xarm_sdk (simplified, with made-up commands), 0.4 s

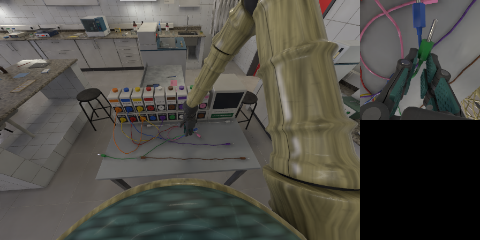R 619 -94 110, 0 1 -100, -97 -25 0, 16. Camera 129 -6 777, 67 -5 -74, -7 -100 0
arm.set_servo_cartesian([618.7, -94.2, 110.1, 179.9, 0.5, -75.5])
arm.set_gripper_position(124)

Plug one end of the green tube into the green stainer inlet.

arm.set_servo_cartesian([638.1, -64.5, 114.0, 180.4, 0.6, -58.1])
arm.set_gripper_position(0)
